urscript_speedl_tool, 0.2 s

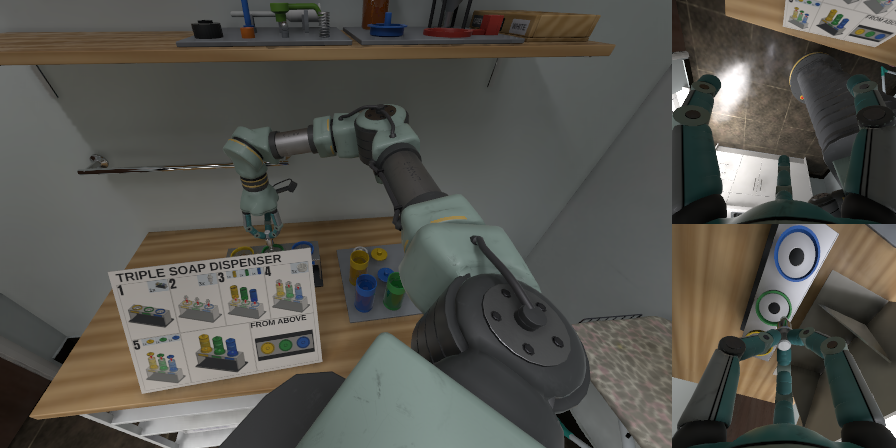R -184 477 505, 0 100 0, 5 0 -100, 10, tips 0 -13 146, 11 6 146, -12 7 147. L -399 209 68, 0 100 0, 65 0 76, 142, tips 0 82 147, 71 -41 147, -71 -41 147. Base. Head -50 41. Camera 692, 0 66 75, 100 0 0

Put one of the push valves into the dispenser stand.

speedl(in_tool([-0.209, -0.023, 0.012, -0.03, -0.01, -0.20]), a=5) # right
rq_move(255) # right
set_thumb([0.000, 0.000, 0.000]) # right
set_index([0.000, 0.000, 0.000]) # right
set_middle([0.000, 0.000, 0.000]) # right
speedl(in_tool([0.000, 0.000, 0.000, 0.00, 0.00, 0.00]), a=5) # left
rq_move(0) # left
set_thumb([0.000, 0.000, 0.000]) # left
set_index([0.000, 0.000, 0.000]) # left
set_middle([0.000, 0.000, 0.000]) # left
set_base([0.000, 0.000, 0.00])
set_head([0.00, 0.00])
